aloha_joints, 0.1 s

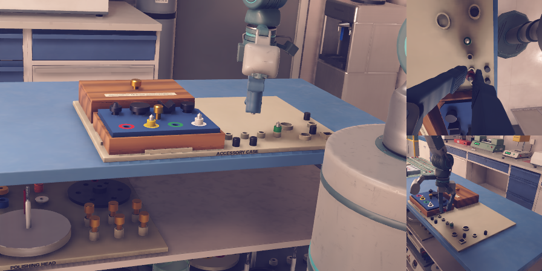R joints -38 29 124 -1 28 -51, 376 272 87, 0 -1 -100, -100 0 0, 16. Torso joints 236. Base. Camera -906 343 455, 94 2 -33, 5 -100 8
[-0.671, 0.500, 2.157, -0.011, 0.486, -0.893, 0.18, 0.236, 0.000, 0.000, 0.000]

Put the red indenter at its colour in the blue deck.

[-0.775, 0.489, 2.108, 0.004, 0.543, -0.558, 0.11, 0.236, 0.000, 0.000, 0.000]
